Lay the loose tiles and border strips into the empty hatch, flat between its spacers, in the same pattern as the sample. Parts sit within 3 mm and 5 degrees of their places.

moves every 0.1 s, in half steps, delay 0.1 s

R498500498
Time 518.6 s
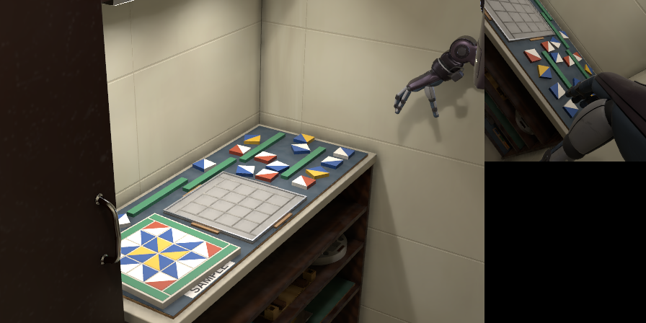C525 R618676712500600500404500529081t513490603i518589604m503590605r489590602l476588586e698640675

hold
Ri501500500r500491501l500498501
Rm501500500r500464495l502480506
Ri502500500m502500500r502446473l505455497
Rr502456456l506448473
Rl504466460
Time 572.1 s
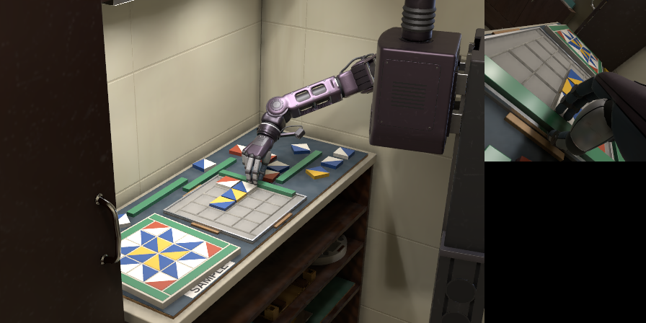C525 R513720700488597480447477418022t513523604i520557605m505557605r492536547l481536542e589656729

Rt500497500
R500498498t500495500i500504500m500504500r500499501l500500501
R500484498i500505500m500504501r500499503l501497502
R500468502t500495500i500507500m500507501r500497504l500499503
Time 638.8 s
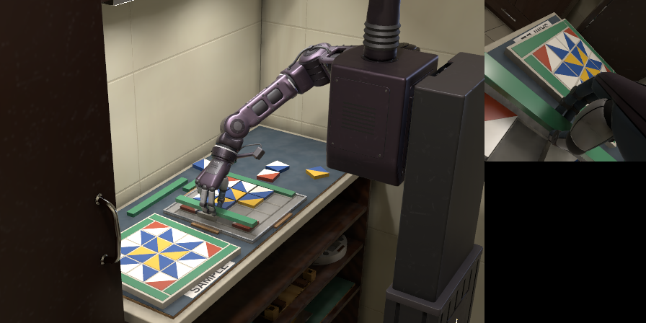C525 R486714648499600499444499417017t512524604i520554605m505554605r491535547l482535543e551637692

R499518494
hold
R500500498
hold
hold
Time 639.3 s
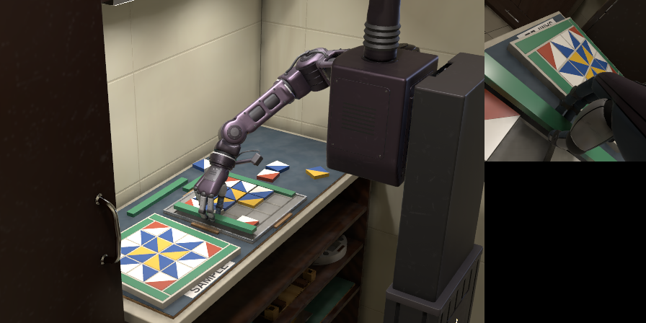C525 R486718647499600499445499417017t512524604i520554605m505554605r491536547l481535543e549640690

R501498496500500502500
R501500496499500504500
R503508496
R503514496
R501514496
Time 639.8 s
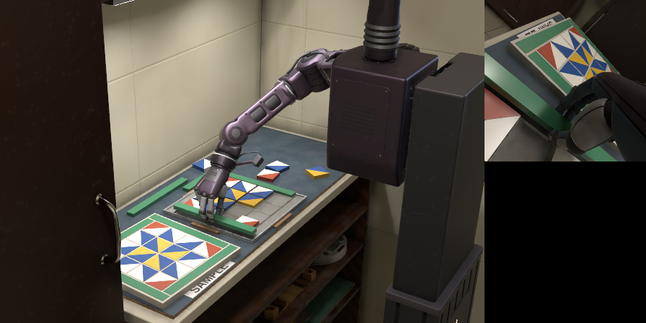C525 R486718647498600498445497417017t512524604i520554605m505554605r491536547l481535543e550641690

R498510498
hold
R500502498t500509498i499495499m500496499
Rt500503499i500498499m500499499
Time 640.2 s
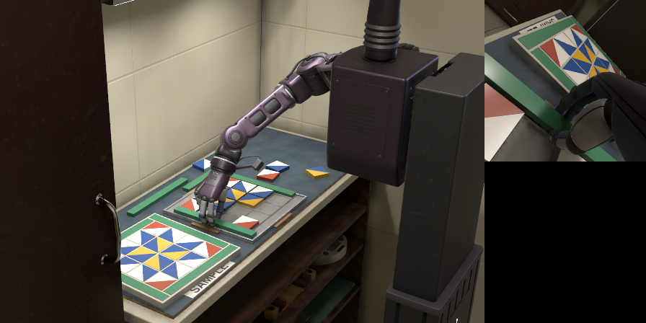C525 R486720646498600498445497417017t512524604i520553605m505554605r491536547l481535543e549642689

Rt500499500i500501500m500501500
Rt500497500i500504500m500503500
Ri500504500m500504500
R500502498t500498500m500503500
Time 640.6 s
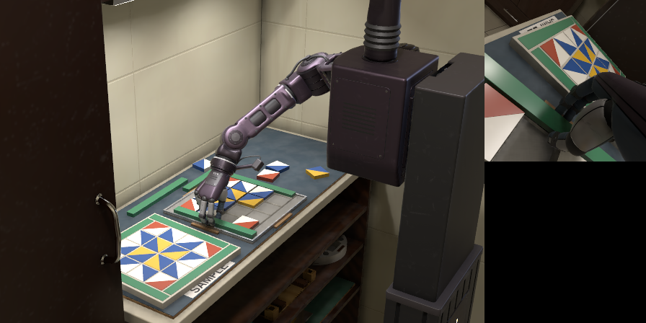C525 R486720646498600498445497417021t512521604i520554605m505555605r491536547l481535543e549643689

Rt500499500i500503500r500500501l500500501
hold
R500496498r500500501
R500482498m500501500r500498503l500500501
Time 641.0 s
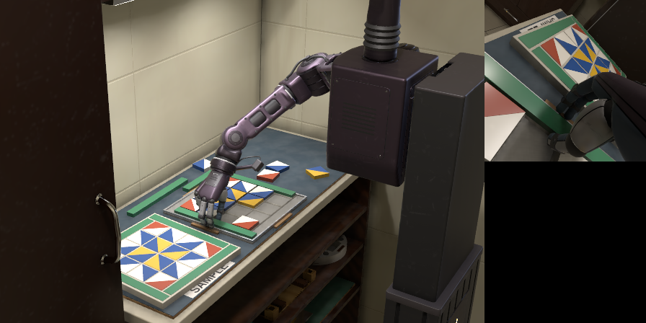C525 R486721646498600498445497417026t512520604i520559605m505558605r491536548l481535543e549643689

R500468500500504500500t500499500i500501500m500502500l501499503
R494462515498516502500r500499506l501497504
R487464534498530502500i500501500l501498504
R477476561497552504500m500501501l500499503e515460518
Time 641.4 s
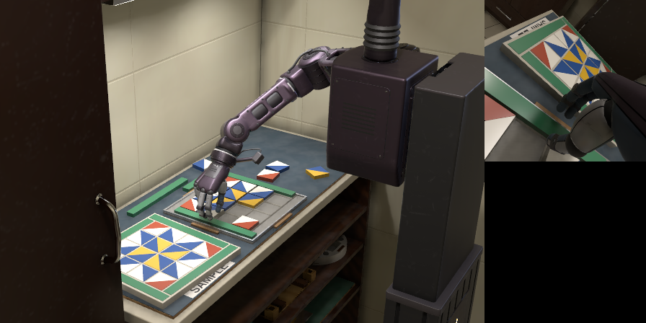C525 R485715649497600498439496421028t512519604i520560605m505560605r491534552l482533547e550639691

R468486580495568505500r500500502e506450515
R468494582495570505500l500500501e495456507
R472496569497560506500l501500501e513488508
R473498559497554506500e533534507
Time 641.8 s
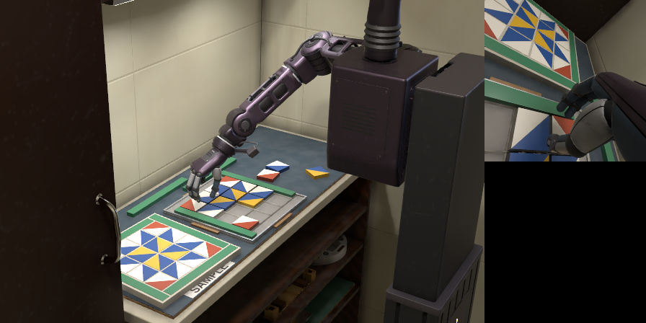C525 R479712664493600497412492454029t512519604i520560605m505560606r491534555l482533549e552631694

R471500571499564506500e552574504
R467500588499576508500e549584495
R463500600501584510500
R461498599502584510500
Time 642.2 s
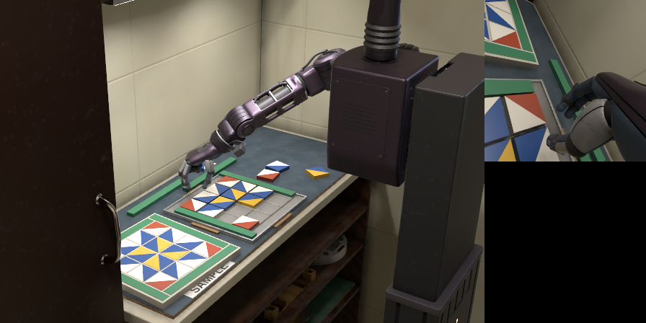C525 R473712679488599500401488498029t512519604i520560605m505560606r491534555l482533550e559641694

R465502586503576508500
R471508573503566507500
R480514552503548505500
R487516532504532503500
